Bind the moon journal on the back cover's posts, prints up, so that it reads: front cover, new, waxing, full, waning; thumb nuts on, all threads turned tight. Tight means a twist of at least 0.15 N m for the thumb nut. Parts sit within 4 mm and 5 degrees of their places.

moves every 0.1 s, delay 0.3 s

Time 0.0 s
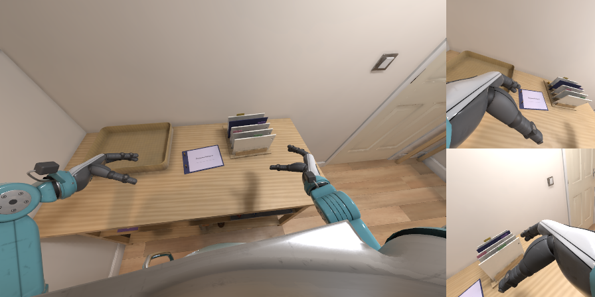C552 R557612327438548563570497571096t515488623i521606624m504606625e593600211 L435600308582553522541474412096t515512623i521394624m504394625e415608215 E489552

hold
R494497504503497496500t500506501i500494501m500494500 L502500507503500503500t500494501i500506501m500506500
R486492509507491489500t500511501i500489501m500488500 L505500517508501507500t500489501i500511501m500512500
R480489513510487484500t500511501i500488501m500488500 L507500523511502511500t500489501i500512501m500512500
R477488514512486482500t500512500i500488500m500488500 L509500525512502512500t500488500i500512500m500512500
R476487512514486480500t500512500i500489500m500488500 L510499525513502513500t500488500i500511500m500512500
R476487511514486479500t500512500i500489500m500488500 L510498524514503514500t500488500i500511500m500512500
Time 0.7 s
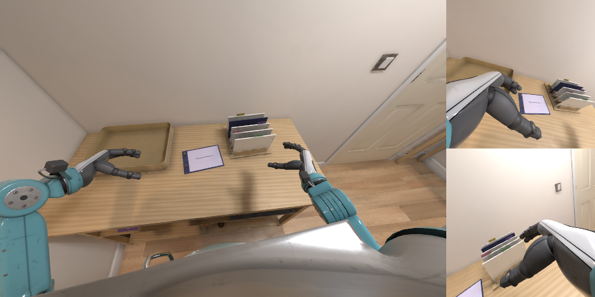C552 R553610329438550561563485576087t515496624i521597626m504598625e594600213 L436600313578557525541484410087t515504624i521403626m504402625e416609217 E489552

R476487510515486478500t500513500i500489500m500488500 L512496522515504514500t500487500i500511500m500512500
R476487510516486478500t500511500i500489500m500488500 L514496521515504514500t500489500i500511500m500512500
R477488508517486477500t500510500i500488500m500488500e517496530 L516496519515505515500t500490500i500511500m500511500
R478489507518486475500t500509500i500494500m500495500e518494531 L517496517516506516500t500492500i500506500m500505500
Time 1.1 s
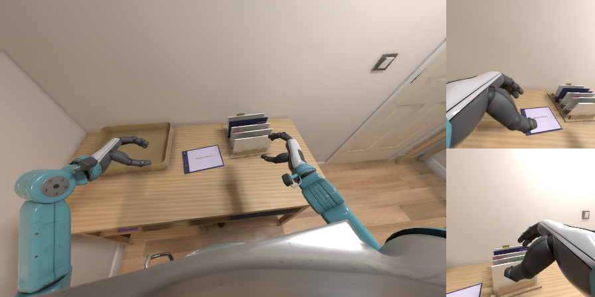C552 R543605334442556559537454580059t515510624i521583626m504584625e599602224 L440600324567566534538510408059t515490624i521417626m504416625e418610222 E489552

R478490506520486474500t500502500i500495500m500495500e516493530 L519496515517506516500t500498500i500504500m500504500
R479491505521486474500t500503500m500498500 L520496512517507515500t500501500m500501500
R481493504521487474500t500502499i500496499 L521495510517508516500t500495499i500505499m500504499
R482493503522487473500t501511498i500492498m500496499 L522495508517509516500t500498500i500501500m500501500
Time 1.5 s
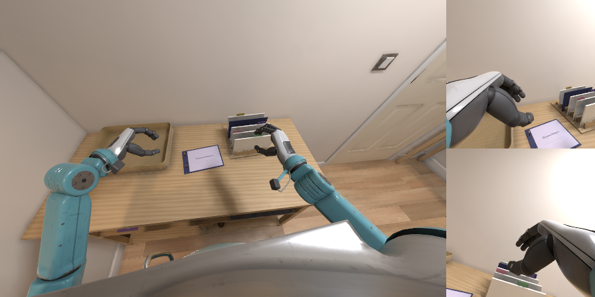C552 R535600337449559562505430571037t515520624i521572626m504572625e606601236 L446598331556571543527534410037t515480624i521428626m504427625e420610226 E489552

R484494503523487472500t500502500i500499500m500499500 L522494506517510516500t500494499i500503499m500502499
R485494503524487472500t500499501i500503501 L522493505518511517500t500501500i500498500m500499500
R486494502525486472500m500502500 L521491504518511517500
R487494502527484472500 L520490503518511517500
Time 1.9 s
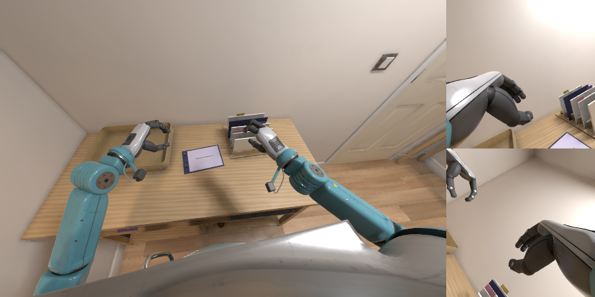C552 R526596340461555574457418538025t516527623i521566624m504569625e611597249 L455596337544570557502562422031t515477624i521431625m504430625e420610228 E489552

R488494502527482473500t500499500 L519489502519511518500
R489493501525481474500 L517489502519511518500
R490493501524480474500 L514489502519510518500
R492494503524479473500 L512489501519510519500
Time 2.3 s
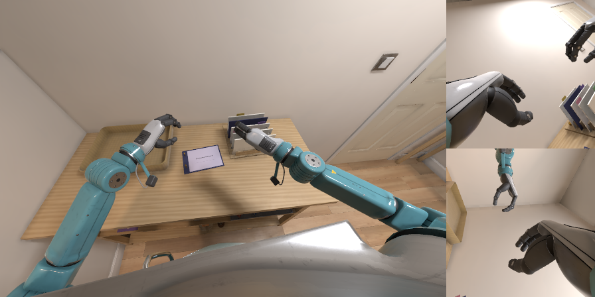C552 R520593341463539584422437495031t515524625i521570626m504570625e617589261 L464592339536563568472577443033t515477624i521430625m504429625e412606231 E489552

R493497505525479472500 L511490500520510519500
R493500506528481472500e499466531 L509491499520510519500
R489502506530482474500e493479526 L507492498520510519500
R484503505532483476500 L506493498520510519500
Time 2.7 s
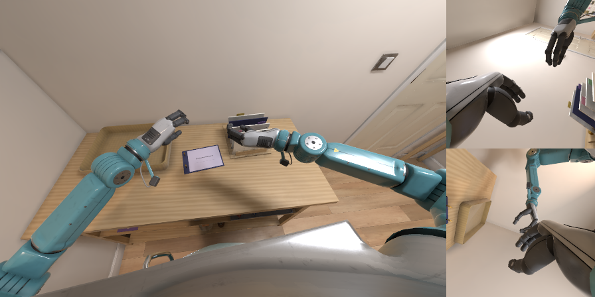C552 R516590342452526584413474458031t515524625i521570626m504570625e621574277 L469587340531553579447578468033t515477624i521429625m504429625e401598238 E489552

R480503504534482478500 L504494497520510519500
R477502503535481480500 L501495496520510519500
R477502502534480481500 L499497495521510519500
R478501502534480481500 L498498495521510519500
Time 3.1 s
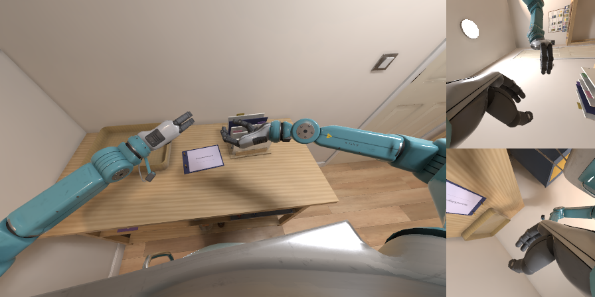C552 R509590344435508576431537438031t515524625i521570626m504570625e619564288 L473583340530534589421562503033t515477624i521429625m504429625e391585246 E489552

R478502501534480481500 L497499494520510519500
R479502501533479481500 L496499493520511519500
R481503501532478481500 L494500493520511519500
R483502502532478481500 L494501493519511519500
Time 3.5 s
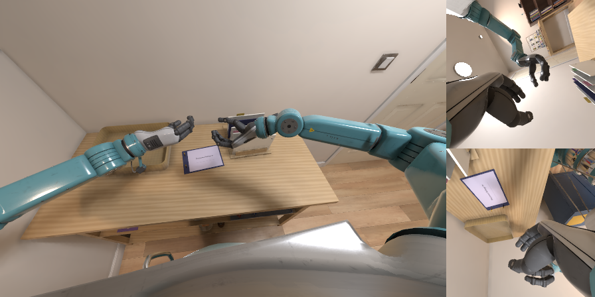C552 R499591344416495553466582454031t515524625i521570626m504570625e611564297 L473581338536515592410532530033t515477624i521429625m504429625e383570251 E489552

R486503502531478481500 L495501492519512518500
R488503503531478481500 L497499493519513518500
R490503505530478480500e483484515 L500498494519513517500
R492503506529478480500e482482515 L503497495518513517500
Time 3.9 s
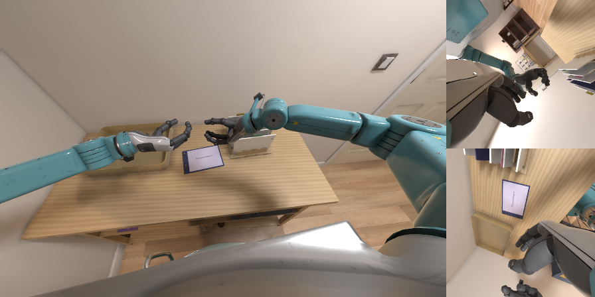C552 R491592343402502522501600494031t515524625i521570626m504570625e603562304 L471580334549500587413494549033t515477624i521429625m504429625e380559253 E489552

R495502508528479479500 L506496496518512517500
R498502509527479479500 L508495496518512516500
R500500511526480478500 L508494497517513516500e505478512
R502499513525481478500 L508494499517513516500e507475514
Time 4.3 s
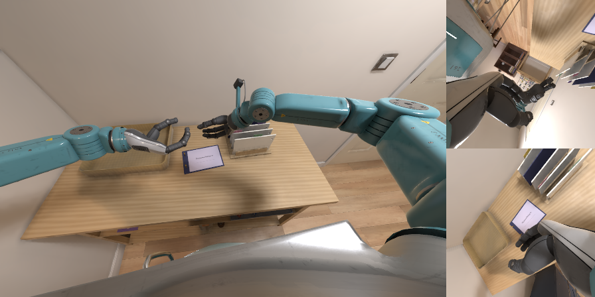C552 R487595344404527495523588541031t515524625i521570626m504570625e595556310 L472579331566492575429459558033t515477624i521429625m504429625e379550256 E489552

R504498515524481477500 L508494500517512515500
R507497516523482477500 L506495500516511515500
R508494517522483477500 L504495500515511515500
R510492519520484476500 L503496501515511515500
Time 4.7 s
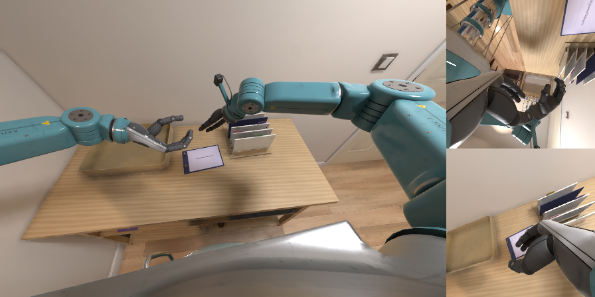C552 R488596349421560486529556578031t515524625i521570626m504570625e589549315 L476577330581491559453430554033t515477624i521429625m504429625e381541261 E489552

R511489520519485476500 L501496502514510515500
R512487520519487477500 L500496503514509515500
R513485520518488477500 L498496503513508515500
R513484519517489477500 L497496503512508514500
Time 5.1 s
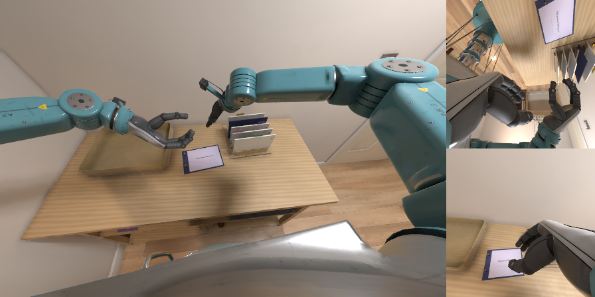C552 R493594357451587493519519596031t515524625i521570626m504570625e583540317 L478575329590499543479411541033t515477624i521429625m504429625e384533265 E489552

R513482519515490477500e489477500 L496497504511508514500
R514481519514492478500e489477499 L495497504511507514500
R514479518514493479500 L494496505511506513500
R514480516513494479500 L494496505510506512500
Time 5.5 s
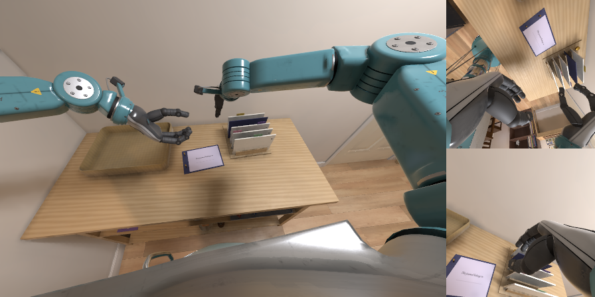C552 R500588366482598511503489599031t515524625i521570626m504570625e578532318 L477574330594511533503403524033t515477624i521429625m504429625e387525267 E489552

R510483512509496485500 L496495504507504509500
R504492505
R501498501501500499500 L500500500
hold
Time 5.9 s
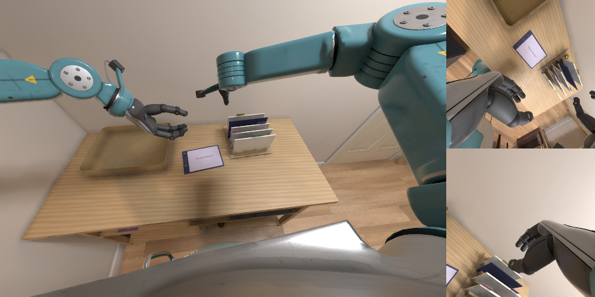C552 R506580375510595530487472595031t515524625i521570626m504570625e574524318 L474573332593524526523403508033t515477624i521429625m504429625e390518268 E489552

R499501499
B500495500
B499482501
R502500501500500500500 B498467503
B497455504
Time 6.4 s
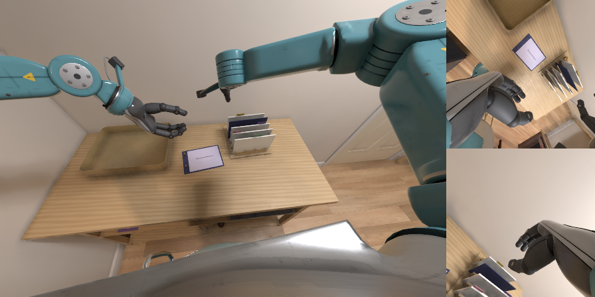C552 R507579375513594531486470594031t515524625i521570626m504570625e574522318 L474573332593526526525403507033t515477624i521429625m504429625e391516268 E489552

B497450504
B497452503
B498462502
B499477502
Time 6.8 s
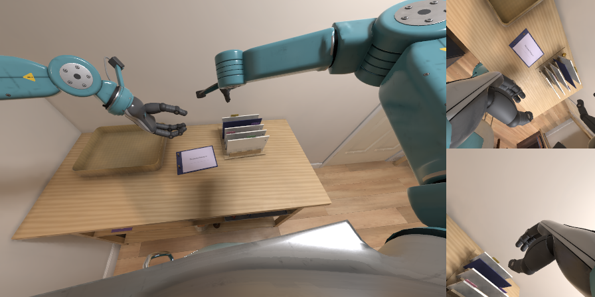C552 R507579375513594531485470594031t515524625i521570626m504570625e574522318 L474573332593526526525403507033t515477624i521429625m504429625e391516268 E489552

R497500499
hold
hold
hold
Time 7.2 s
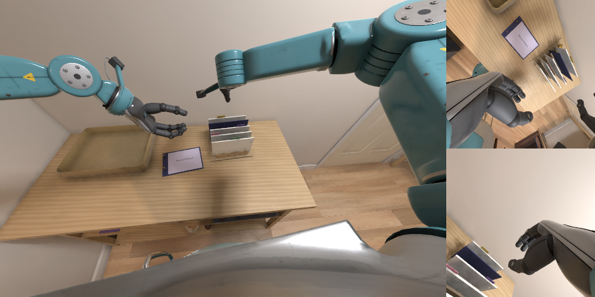C552 R507579375512594531486470594031t515524625i521570626m504570625e572522317 L474573332593526526525403507033t515477624i521429625m504429625e390516268 E489552

hold
hold
hold
hold
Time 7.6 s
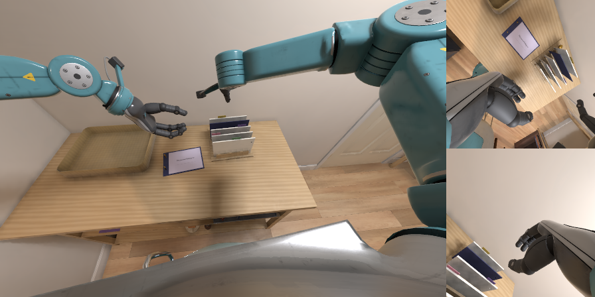C552 R507579375513594531485470594031t515524625i521570626m504570625e574522318 L474573332593526526525403507033t515477624i521429625m504429625e391516268 E489552

hold
hold
R500501500 L500501500
R499505500e501507501 L500505500e497513501
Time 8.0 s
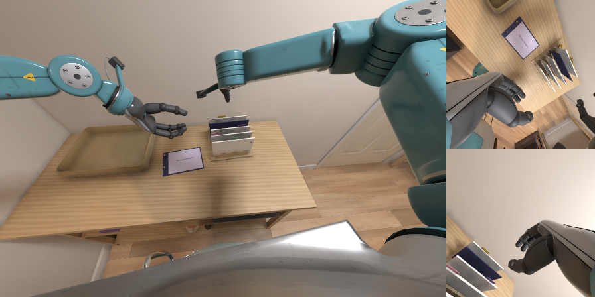C552 R507579375513594531485470594031t515524625i521570626m504570625e574522318 L474573332593526526525403507033t515477624i521429625m504429625e391516268 E489552

R500512500e501515502 L500512500e493527501
R500520501e502522503 L499519501e493535502
R500524501e501526504 L499524501e493538502
R500528501e501529505 L500528500e494542503
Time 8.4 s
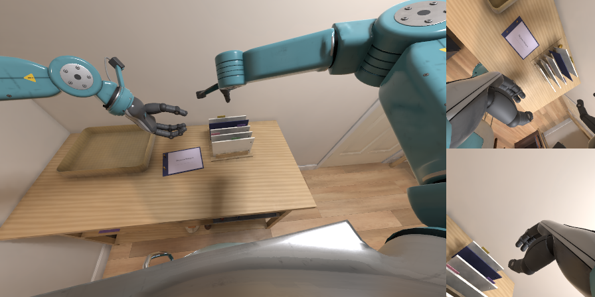C552 R507579375513594531485470594031t515524625i521570626m504570625e573523318 L474573332593526526525403507033t515477624i521429625m504429625e390518268 E489552

R500527500e501528505 L500527500e494540503
R500525500e501527505 L500525500e495536503
R500524500e502526505 L500524501e496535503
R500522501e502525505 L500522501e496533503
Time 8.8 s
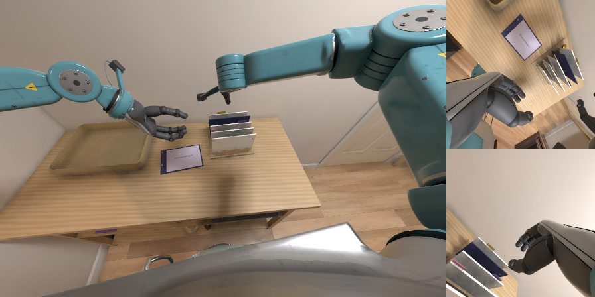C552 R507580374513594531485470594031t515524625i521570626m504570625e574525317 L474575330593526526525403507033t515477624i521429625m504429625e388525267 E489552

R500522500e501525505 L500522500e496533503
R500523500e502525505 L500523499e496534503
R500522500e502524505 L500522500e496533503
R500520500e502523505 L500521500e497533504
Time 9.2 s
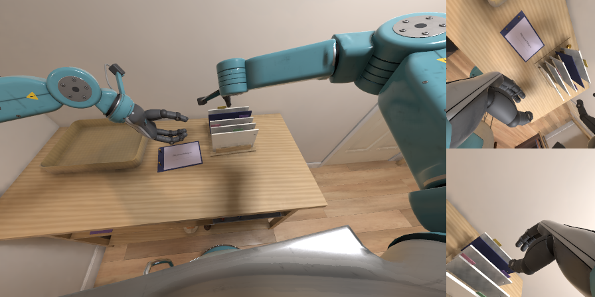C552 R508581371513594531485470594031t515524625i521570626m504570625e576526317 L475575328593526526525403507033t515477624i521429625m504429625e386530266 E489552

R500520500e502524505 L500521500e497536504
R500518500e502523505 L500518499e497535504
R500513499e502520505 L501512499e497532504
Re502512503 L501506499e499524503
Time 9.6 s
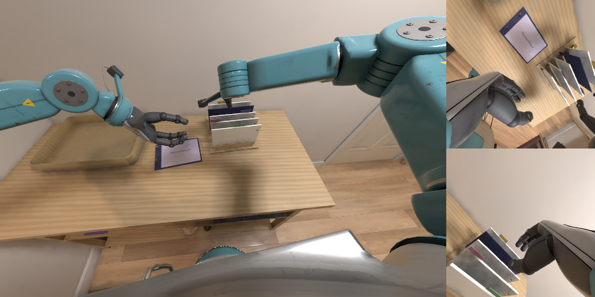C552 R508581368513594531485470594031t515524625i521570626m504570625e577527316 L475575325593526526525403507033t515477624i521429625m504429625e385535264 E489552

Le500512501
L500499500
hold
hold
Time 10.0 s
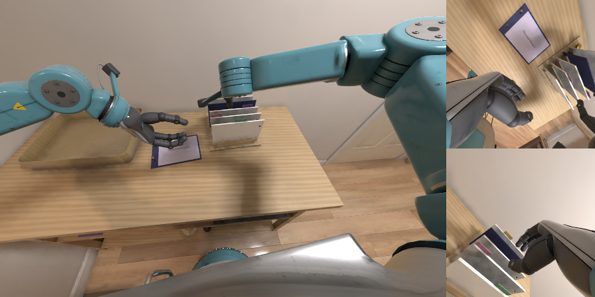C552 R509578365513594531485470594031t515524625i521570626m504570625e579527315 L476573322593526526525403507033t515477624i521429625m504429625e385540263 E489552

R499511501t500502500i500498500
R499519502t500505500i500495500m500496501
R499523503
R499523503m500495500
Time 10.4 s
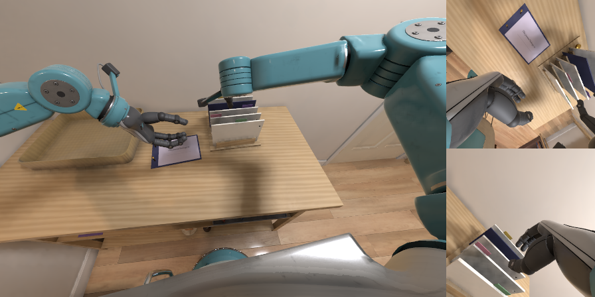C552 R509578365513594531485470594031t515524625i521570626m504570625e578527315 L476573322593526526525403507033t515477624i521429625m504429625e385541263 E489552

R498523502t500507499i500494499m500498499
R498522502t500501500i500499500m500498500
R499521502m500499500
R499520502i500502500
